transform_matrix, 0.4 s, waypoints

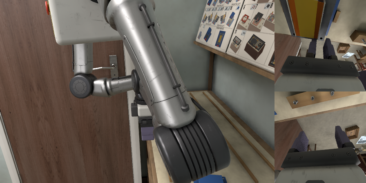R 145 -123 127, 0 0 -100, -31 -95 0, 77. L 261 44 77, -6 2 -100, -31 -95 0, 22. Base. Camera -71 -700 489, 29 89 -34, 94 -33 -5
right matrix: 0.951 -0.310 0.000 0.145 -0.310 -0.951 0.000 -0.123 0.000 0.000 -1.000 0.127; gripper: 0.077
left matrix: 0.949 -0.310 -0.064 0.261 -0.309 -0.951 0.020 0.044 -0.067 0.001 -0.998 0.077; gripper: 0.022
base: 0.000 0.000 0.000

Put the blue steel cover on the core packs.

right matrix: 0.931 -0.365 0.000 0.183 -0.365 -0.931 0.000 -0.182 0.000 0.000 -1.000 0.107; gripper: 0.069
left matrix: 0.949 -0.310 -0.056 0.266 -0.309 -0.951 0.021 0.078 -0.060 -0.002 -0.998 0.104
